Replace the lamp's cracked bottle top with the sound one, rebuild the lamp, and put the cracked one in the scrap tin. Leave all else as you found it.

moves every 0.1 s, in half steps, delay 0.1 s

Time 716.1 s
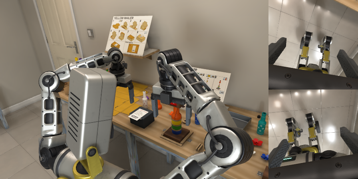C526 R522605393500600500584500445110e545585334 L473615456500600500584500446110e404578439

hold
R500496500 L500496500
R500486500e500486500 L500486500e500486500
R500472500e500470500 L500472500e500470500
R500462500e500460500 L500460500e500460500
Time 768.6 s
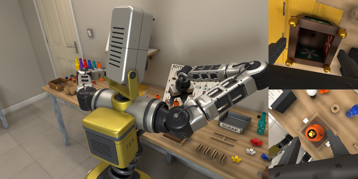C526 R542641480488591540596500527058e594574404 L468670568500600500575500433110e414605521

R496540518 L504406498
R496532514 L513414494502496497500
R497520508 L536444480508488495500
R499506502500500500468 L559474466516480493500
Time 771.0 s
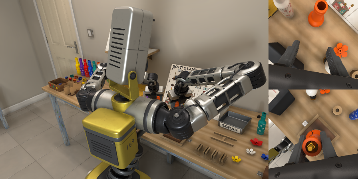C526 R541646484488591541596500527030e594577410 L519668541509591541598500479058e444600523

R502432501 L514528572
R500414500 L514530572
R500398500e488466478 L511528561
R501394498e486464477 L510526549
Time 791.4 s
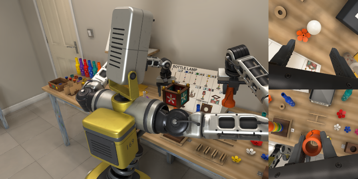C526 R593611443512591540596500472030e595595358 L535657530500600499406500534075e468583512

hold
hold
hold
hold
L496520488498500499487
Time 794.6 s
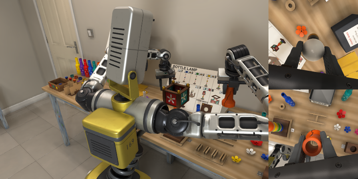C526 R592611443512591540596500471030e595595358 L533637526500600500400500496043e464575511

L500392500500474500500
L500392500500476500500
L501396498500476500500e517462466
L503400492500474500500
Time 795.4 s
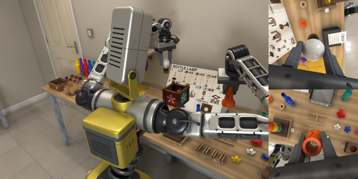C526 R593611443512591540596500472030e595595358 L535597519500600500410500456043e468559498

L518488403500464500500
L522496396500464500500
L520500395499462502500
L518502398499464502500
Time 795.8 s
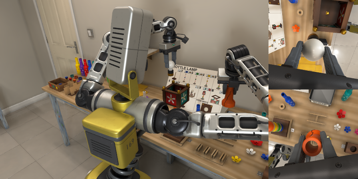C526 R593611443512591540596500471030e595595358 L539594495500600500428500430043e468551488

L516500418498470499500
L513500442498478499500
L506500471
L501500491500498500500
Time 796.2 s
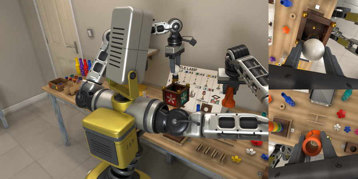C526 R592611443512591540596500472030e595595358 L541594481500600500440500420043e470549482

hold
hold
hold
L501522503
L499546502
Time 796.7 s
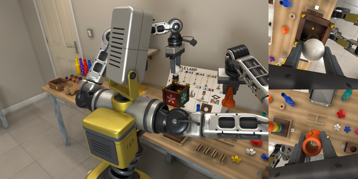C526 R593611443512591540596500472030e595595358 L541595481500600500441500420043e470549482

L500562500
L500564500e499506509
L500564500
L500560500
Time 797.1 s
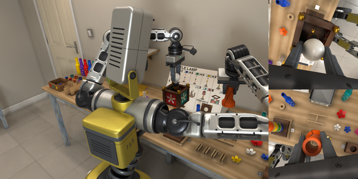C526 R593611443512591540596500471030e595595358 L541607481500600500441500420043e469550485

L500554500
L500544500
L498524499
L500508500
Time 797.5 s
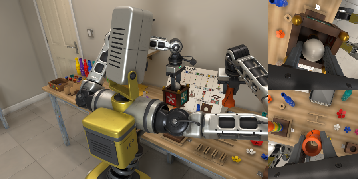C526 R593611443512591540596500471030e595595358 L541618481500600500441500420043e470552487

hold
hold
hold
L498504499
L500508500
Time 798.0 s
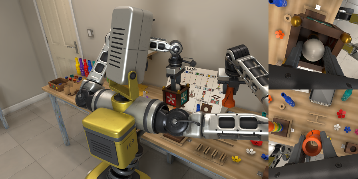C526 R593611443512591540596500472030e595595358 L541620481500600500440500420043e471552487

L500510500
L500512500
L500510500
L500506500
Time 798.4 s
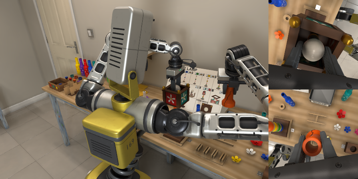C526 R593611443512591540596500472030e595595358 L541622481500600500440500420043e471553487

L500500500
hold
hold
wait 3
L498500499500506500500
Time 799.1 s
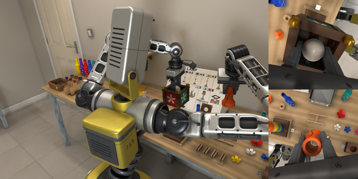C526 R593611443512591540596500472030e595595358 L542622481500600500440500420043e471553487

L498500499500544500500
L498500499500584500500
L498500499499606502500
L498500499499616502500
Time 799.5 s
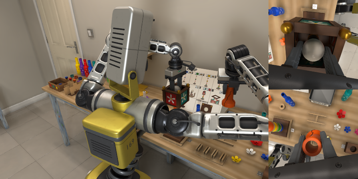C526 R593611443512591540596500472030e595595358 L541622481500600501418500443043e471555490

L498500499498620499500
L498500499498620499500
L498500499499618502500
L500500500499618502500e505526519
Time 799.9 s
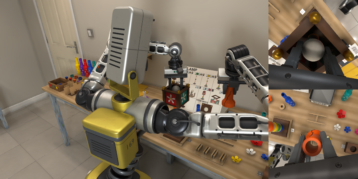C526 R593611443512591540596500472030e595595358 L541622481500600500407500538043e471563498

L499500502500618500500
L499500502500620500500
L499500502500620500500
L499500502500618500500
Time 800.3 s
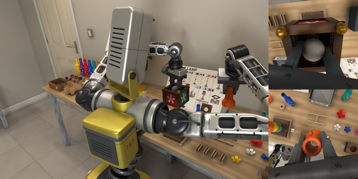C526 R593611443512591540596500472030e595595358 L541622481500600500461500592043e472567502

L499500502500618500500
L500500500500620500500e504520509
L500500500500620500500
L500500500500620500500
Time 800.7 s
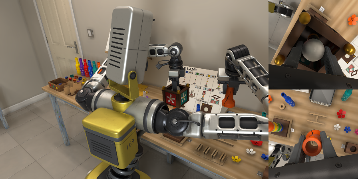C526 R593611443512591540596500472030e595595358 L541622481500600500547500588043e473573505

L499500502500620500500
L499500502500618500500
L499500502500618500500
L499500502500620500500e505514503
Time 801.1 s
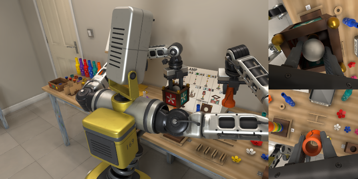C526 R593611443512591540596500471030e595595358 L541623481500600500598500518043e474578507

L500500500500620500500
L500500500500618500500
L500500500500620500500
L499500502500612500500
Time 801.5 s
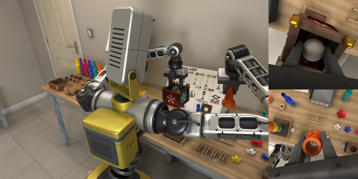C526 R593611443512591540596500472030e595595358 L541623481500600500576500435043e475582507

L499500502500570500500
L500500500500524500510
L500500500502504501505
L500500500502496501500
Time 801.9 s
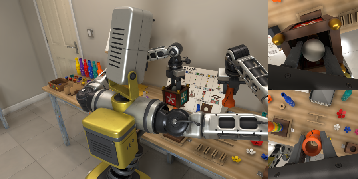C526 R593611443512591540596500472030e595595358 L541623481501600500531500405052e476585508

L500500500500476500500
L498500499499452502500
L498500499500420500500
L500500500500396500500e492480497
